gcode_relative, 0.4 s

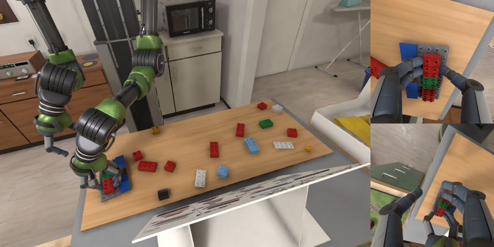R 475 -132 121, 0 0 -100, -61 79 0, 37, tips 0 -28 146, 12 26 146, -12 27 147. L 582 -27 39, -3 4 -100, 27 -96 -5, 30, tips 0 22 143, 12 -26 146, -12 -25 146. Camera 941 231 547, -76 4 -64, 13 99 -9

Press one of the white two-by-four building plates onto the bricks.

T1 G91 G1 X-1.1 Y0.2 Z0.5
T2 G91 G1 X-1.4 Y0.7 Z33.3 A0.0 B0.0 C0.0 S33.8
T2 M100 (thumb) 0.0 4.2 1.3
T2 M100 (index) 0.0 -1.1 0.1
T2 M100 (middle) 0.0 -1.1 0.2
